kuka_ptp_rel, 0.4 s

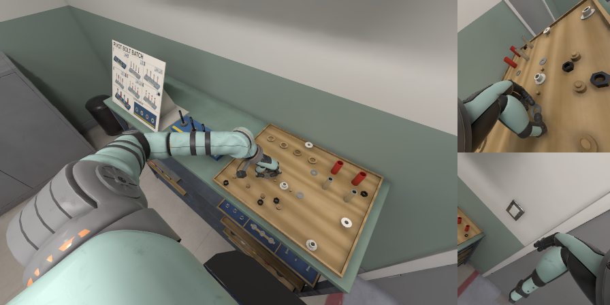R joints 104 99 -51 105 140 -117 75, 405 -352 507, 0 0 -100, 100 0 0, 81, tips 13 -10 103, 18 89 104, 3 90 105. L joints 28 57 -42 109 72 -57 13, 435 199 6, 0 0 -100, -67 74 0, 10, tips 14 -23 91, 15 -54 91, 5 -36 62. Torso joints 279. Base. Head 40 47. Camera 98 51 582, 45 44 -77, 64 -76 -6

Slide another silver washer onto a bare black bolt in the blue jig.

L: GRIP(6.2)
L: SET_thumb({thumb_x 0.9, thumb_y -2.8, thumb_z -1.4})
L: SET_index({index_x 1.3, index_y 1.5, index_z -1.4})
L: SET_middle({middle_x 0.6, middle_y 0.2, middle_z -1.4})
